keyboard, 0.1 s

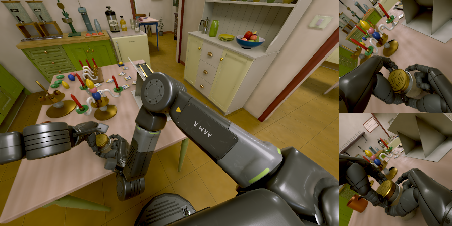R -270 450 239, -93 24 29, 30 0 95, 44, tips 15 6 125, 15 85 125, 6 45 63, -10 43 56, -22 42 50. L -287 419 241, 0 100 3, 32 2 -95, 70, tips 15 -4 124, 24 -90 125, 6 -89 125, -10 -40 66, -22 -39 59. Base. Camera 540, 1 72 69, 100 -1 0

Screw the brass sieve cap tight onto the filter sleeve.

R> x15 L> w1 q11
